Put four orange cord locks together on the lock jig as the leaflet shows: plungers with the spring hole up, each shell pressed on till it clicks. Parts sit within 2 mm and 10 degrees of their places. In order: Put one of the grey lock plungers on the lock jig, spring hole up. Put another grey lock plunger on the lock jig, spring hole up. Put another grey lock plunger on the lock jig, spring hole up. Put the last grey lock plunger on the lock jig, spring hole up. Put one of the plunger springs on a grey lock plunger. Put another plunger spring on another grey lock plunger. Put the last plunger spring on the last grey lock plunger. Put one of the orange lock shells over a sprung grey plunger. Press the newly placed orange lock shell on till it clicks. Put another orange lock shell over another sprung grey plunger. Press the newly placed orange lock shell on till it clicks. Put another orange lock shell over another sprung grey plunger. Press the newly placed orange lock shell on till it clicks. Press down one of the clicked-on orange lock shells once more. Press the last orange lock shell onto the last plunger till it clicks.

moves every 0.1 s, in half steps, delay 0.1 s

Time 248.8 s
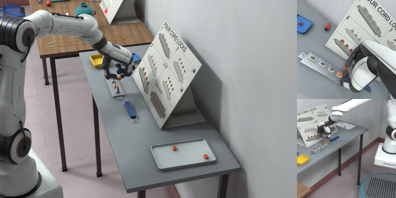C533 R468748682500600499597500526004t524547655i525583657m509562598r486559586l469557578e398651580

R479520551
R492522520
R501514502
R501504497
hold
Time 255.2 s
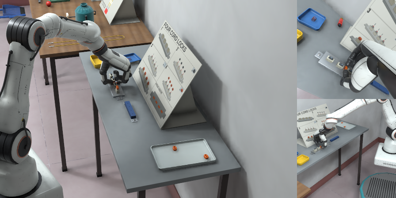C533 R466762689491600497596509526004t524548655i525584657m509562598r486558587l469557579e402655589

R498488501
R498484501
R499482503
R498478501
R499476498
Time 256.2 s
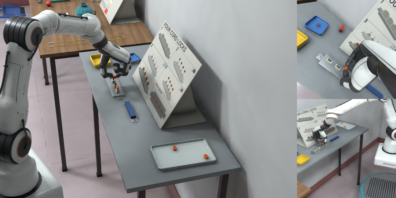C533 R465754690493600496590508544004t524548655i525584657m509562597r486558586l469557578e401653584

R500494494504444499500
R501496491504448499500
R501496491504450499500
R502496493504454501500
R502498493504456501500
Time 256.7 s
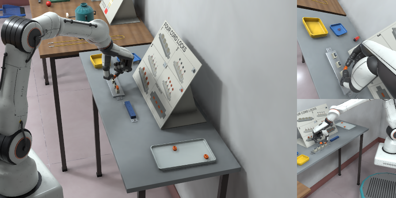C533 R466753688497600495559506581004t524548655i525584657m509562597r486558586l469557578e402651579

R502498493504456501500
R502498493504456501500
R502498493505456503500
R502498493505456503500
R502500493505456503500
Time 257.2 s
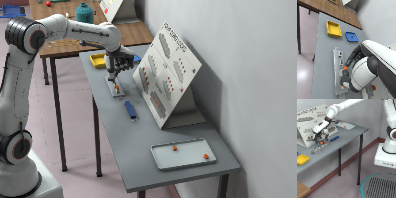C533 R466753687500600497520503598004t524548655i525584657m509562597r486558586l469557578e406652579

R502498493505452503500
R503498491505444503500
R504500492505450503500
R502500493503466503500
R500500494501480504500
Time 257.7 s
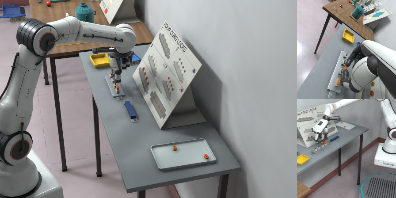C533 R467753686501600500477500597004t524548655i525584657m509562597r486558586l469557578e413655582

hold
R501498497
hold
hold
R499502498496502499500
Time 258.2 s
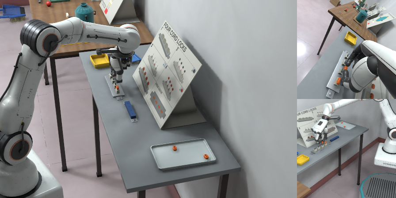C533 R467753686500600500474500597004t524548655i525584657m509562597r486558586l469557578e415656583

R500506500488506496500
R498506501488506496500
R498504501495504497500
R499504498
R499504496
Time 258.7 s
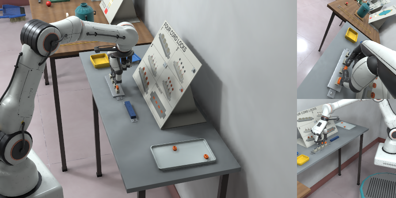C533 R467755686501600493478507597004t524548655i525584657m509562597r486558586l469557578e414657585

hold
R499500498
hold
R501500497
hold
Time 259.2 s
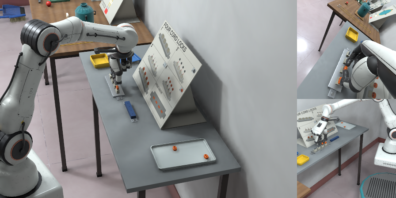C533 R467756686502600494478507597004t524548655i525584657m509562597r486558586l469557578e415657585

R499500498
hold
R499502498
R499498498
hold
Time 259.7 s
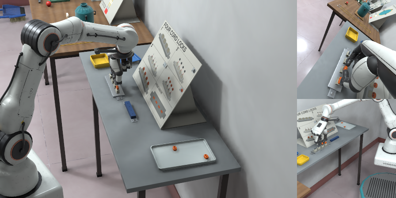C533 R467756686502600494478507597004t524548655i525584657m509562597r486558586l469557578e415657585

hold
hold
hold
hold
hold
hold
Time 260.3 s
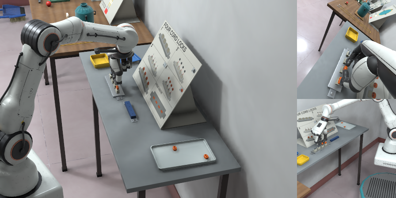C533 R467756686502600494478507597004t524548655i525584657m509562597r486558586l469557578e415657585

hold
hold
hold
hold
hold
hold
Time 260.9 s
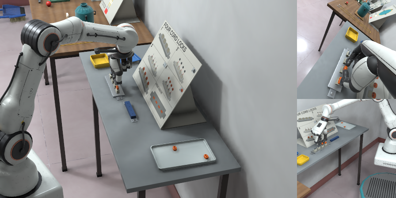C533 R467756686502600494478507597004t524548655i525584657m509562597r486558586l469557578e415657585

hold
hold
hold
R499496498
R499494496499500498500
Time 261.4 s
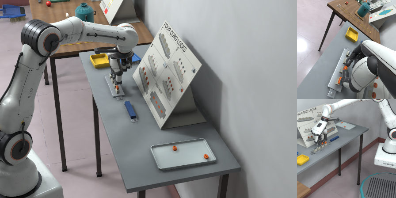C533 R467756686502600494478507597004t524548655i525584657m509562597r486558586l469557578e415657585

R499494496502500493500
R497496497503500489500
R497498497504500486500
R497498497504502488500
R497498497502502493500
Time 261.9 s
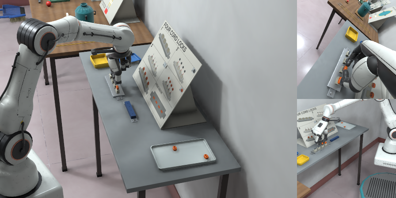C533 R467756686510599495479507597004t524548655i525584657m509562597r486558586l469557578e411654582

hold
R499500498
R501500497
hold
hold
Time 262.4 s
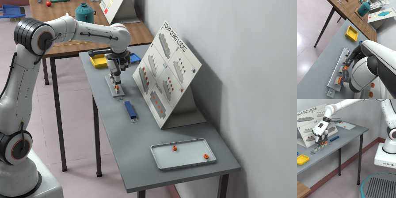C533 R467756686512599496479507598004t525548655i525584657m509562597r486558586l469557578e411654582

R499500498
R499502498
hold
R499498498
hold
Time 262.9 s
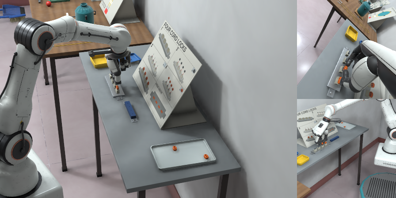C533 R467756686512599496479507598004t524548655i525584657m509562597r486558586l469557578e411654582

hold
hold
hold
hold
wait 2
R501496497
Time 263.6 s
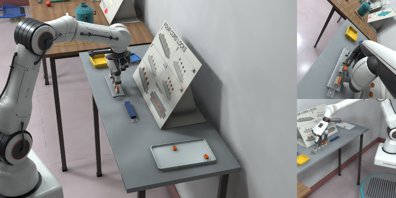C533 R467756686512599496479507598004t524548655i525584657m509562597r486558586l469557578e411654582

R499494496
hold
R497496497
hold
R499500498
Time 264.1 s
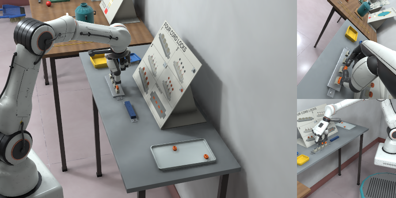C533 R467755686512599496479507598004t524548655i525584657m509562597r486558586l469557578e410654582

hold
R499500498
hold
R499500498
hold
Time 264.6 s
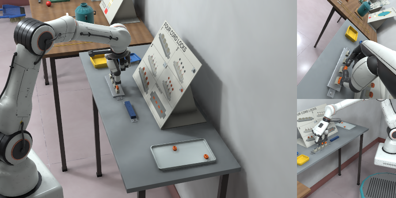C533 R467756686512599496479507598004t524548655i525584657m509562597r486558586l469557578e410654582

R501500497
R501502496
R499502496
R499496498
hold
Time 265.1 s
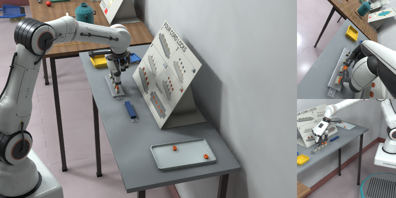C533 R467756686512599496479507598004t525548655i525583657m509562597r486558586l469557578e411654582

hold
hold
hold
hold
hold
hold
